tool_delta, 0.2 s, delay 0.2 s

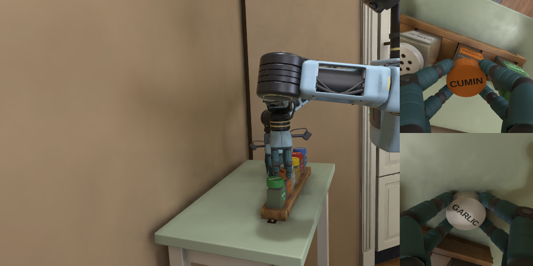R 267 403 1311, 0 100 0, 2 0 100, 29, tips 19 -23 130, 19 22 130, -19 22 130, -19 -23 130. L 230 312 1018, 0 100 0, -13 0 -99, 28, tips 19 22 131, 19 -23 131, -19 -23 130, -19 23 131. Base. Camera 420, -1 17 99, 100 7 0

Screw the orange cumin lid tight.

R500499483500500484485t499514496i500478492m500477491r500522492 L500500499500500499501t500502500i500498500m500498500r500502500 B500500500
